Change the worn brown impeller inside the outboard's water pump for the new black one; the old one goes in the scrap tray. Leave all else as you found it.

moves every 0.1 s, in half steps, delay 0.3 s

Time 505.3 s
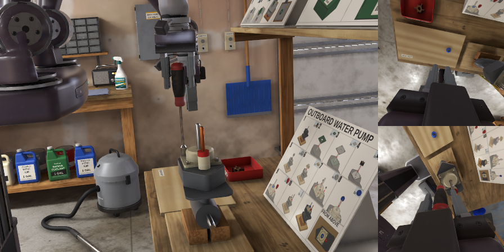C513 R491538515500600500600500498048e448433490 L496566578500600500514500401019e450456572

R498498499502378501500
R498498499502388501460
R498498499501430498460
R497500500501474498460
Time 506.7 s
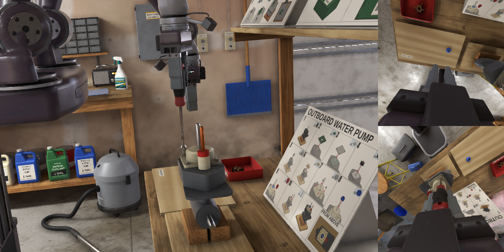C513 R491538515500600500528500596032e447433490 L495566578500600500514500401019e450456572

R497500500500620500500
R497500500500622500500
R498500499500622500500
R497500500501622498500
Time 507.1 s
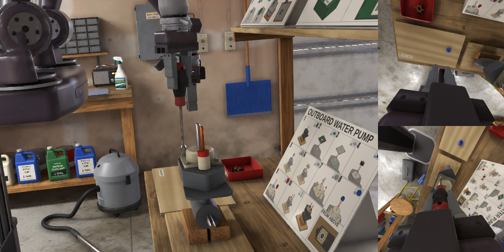C513 R491538515500600500582500557032e448433490 L495566578500600500514500401019e450456572

R499500502500622497500
R500500500500620497500
R500500500501622498500
R500500500501620498500
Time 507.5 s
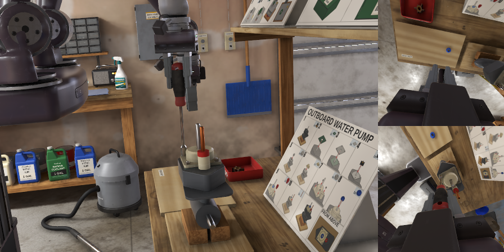C513 R490538515500600500596500472032e448433490 L495566578500600500514500401019e450456572

R500500500500618497500
R500500500500588497500
R498500499500556497500
R500500497500540497500
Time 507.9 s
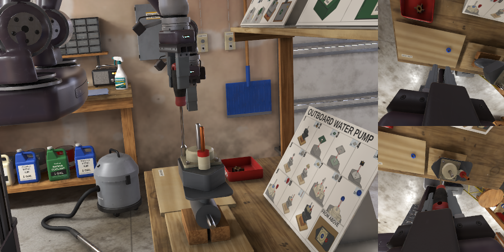C513 R490538515499600500539501408032e448433490 L495566578500600500514500401019e450456572

R500500497500538497500
R500500497500536497500
R498500499500536497500
R498500499500538497500
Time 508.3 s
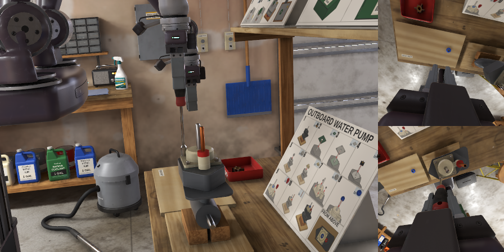C513 R490538516499600500497500400032e448433490 L495566578500600500514500401019e450456572

R498500499500538497500
R500500497500536497500
R500500497498536499500
R498500499498538499500
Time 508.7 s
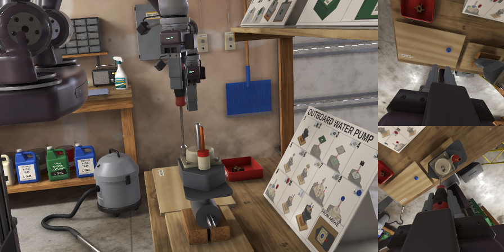C513 R490538516499600501470500405032e448433490 L495566578500600500514500401019e450456572

R498500499500536497500
R498500499500528497500
R500500497498520499500
R498498499500496500500
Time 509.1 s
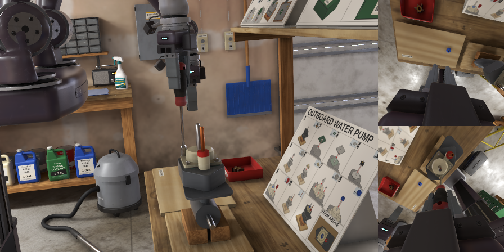C513 R491538516499600501446500416032e448433490 L496566578500600500514500401019e450456572

hold
hold
hold
hold
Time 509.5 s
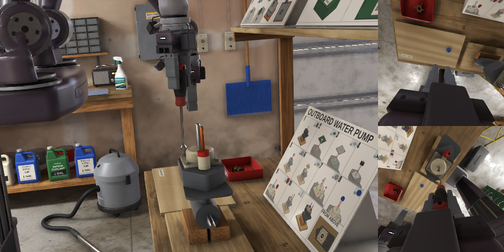C513 R491538516499600501442500419032e448433490 L496566578500600500514500401019e450456572

L501496493502502478536
L503498487505504455500
R496494499 L500500484506506448500
R496488499e498496499 L497500482506506448500e442502486
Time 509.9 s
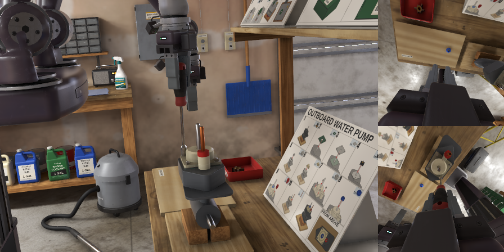C513 R491538516499600501442500418032e448433490 L496566578502600500514500401019e450456572

R497482497e495492496 L497500485506506448500e426524486
R498474499e489490494 L495500481505506440500e442528489
R497466503e485490493 L492500475504508431500e478528492
R496466517506504502500e490490497 L486496470504514428500e514538499
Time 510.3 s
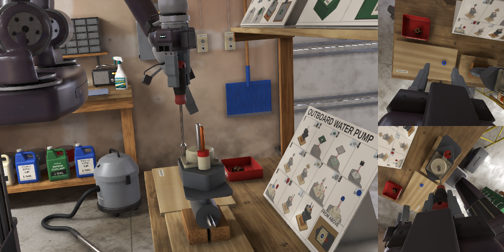C513 R490537516499600501442500418032e447432490 L496566575538593503510500401055e439454570

R495476537511508506500e499498504 L481496472503522430500e541560513
R497494567518512512500e519510518 L480494471498536439500e556574543
R501514588523516519500e536524529 L477496468493548445500e551584577
R502540589521514515500e526516519 L476496470488556452500e537590607
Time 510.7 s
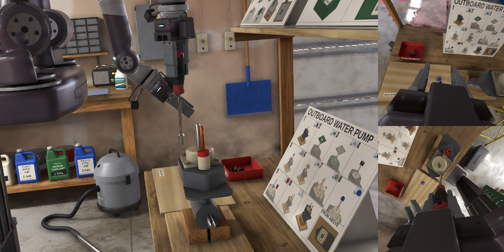C513 R490531518498600503441502420032e445430489 L494566570576564502502500400055e433460568

R499564577515510510500 L471496469486560457500
R493584556506506505500 L464496468487566469500
R489594535500504500500 L457500468490570481500
R487592523498504496500 L456502469495572491500e522524574
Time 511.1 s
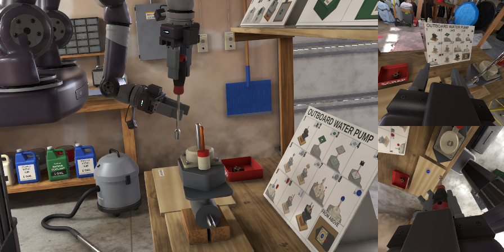C513 R490536535490598518433506426032e450434494 L490565564590532470468500405055e442476581

R489584520 L461506471500568497500
R493568515498502499500 L476508475502548501500
R495546509498502499500 L490506481502526501500
R494522501
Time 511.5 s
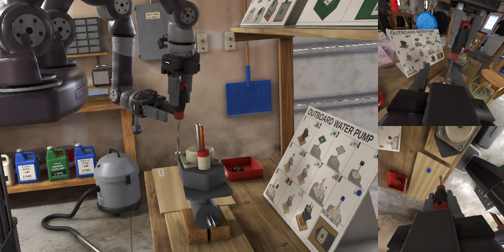C513 R488555543489598518431505428032e458445504 L482565558567519429427500431055e442486598

L495500493500504500500
hold
hold
hold
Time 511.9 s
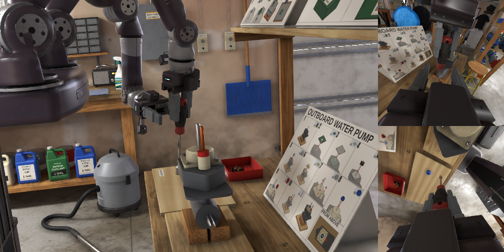C513 R488564545490598517430505429032e462452509 L481566555554519418417500445055e446486601

hold
R500498497 L500500497
R500498497 L500502497
R500498497
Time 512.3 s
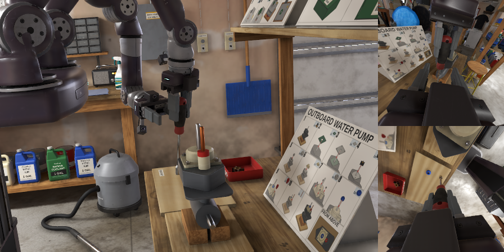C513 R488564545490598517430505429032e462452509 L480566555554519418416500445055e446487601

hold
hold
L510502478
L523508459
L530510450
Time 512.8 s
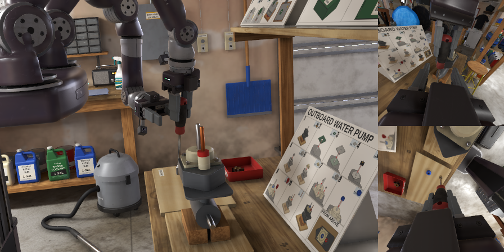C513 R488564545490598517430505429032e462452509 L481567555554519418416500445055e446487601

L529510451
L523508459
L514504470
L505502484
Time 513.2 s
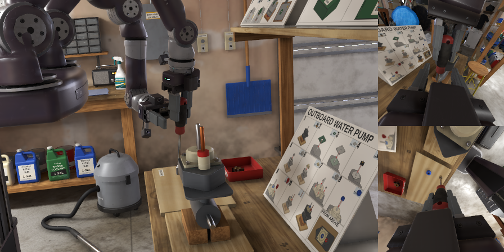C513 R488564545490598517430505429032e462452509 L485568549554519418416500445055e451489595

hold
hold
L498498499500500500460
L498498499500500500460
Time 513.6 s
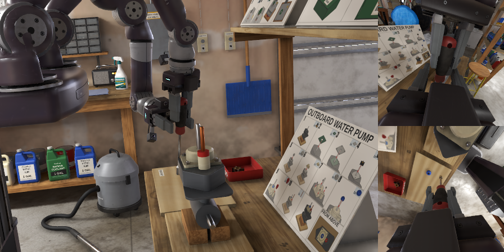C513 R488564545490598517430505429032e462452509 L489570542554519418416500445055e454490589

L498498499501500498460
L498498499501500498490
L497498497500500500490
L497498497500500500490
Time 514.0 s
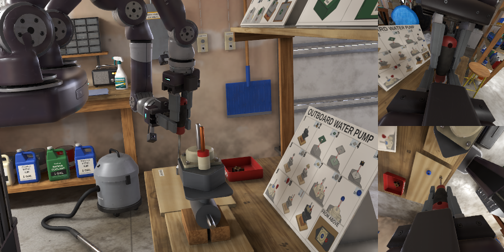C513 R488564546490598517430505429032e462452509 L489570542554519418416500445030e454490589

hold
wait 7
R497498497500500500523
hold
hold
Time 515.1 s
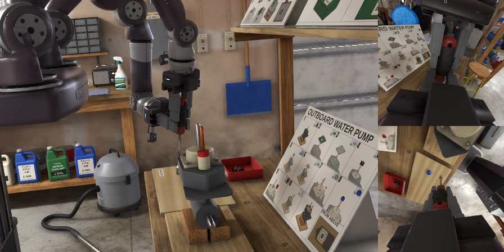C513 R488564545490598517430505429032e462452509 L489570542554519418416500445029e454490589

hold
R499488494
R502468491
R504444488
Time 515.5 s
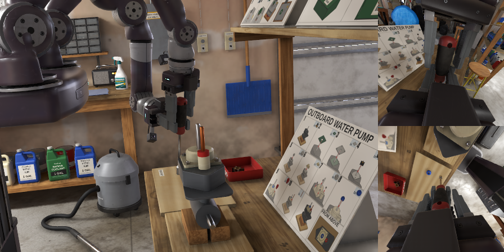C513 R488564545490598517430505429055e462452509 L489570542554519418416500445029e454490589

R505428484 L497496497
R505428484
R504440488
R502464491
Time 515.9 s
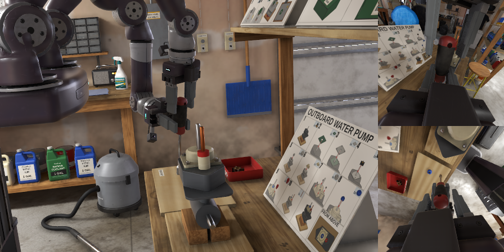C513 R489556544490598517430505429055e460448506 L489570542554519418416500445029e454490589

R501484496
hold
hold
hold
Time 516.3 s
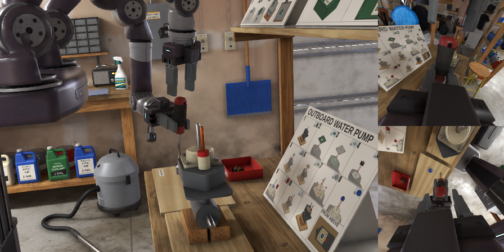C513 R490545542490598517430505429055e456441502 L489570542554519418416500445029e454490589

hold
hold
R494498498
hold
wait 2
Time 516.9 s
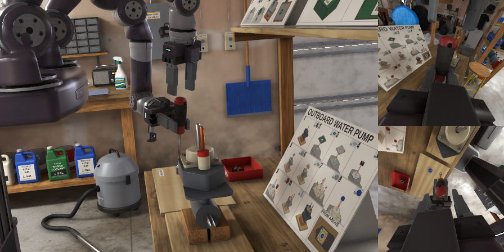C513 R490545542490598517430505429055e456441502 L489570542554519418416500445029e454490589

hold
Le522500510
Le537500517
L498500499e540502520
Le537504517
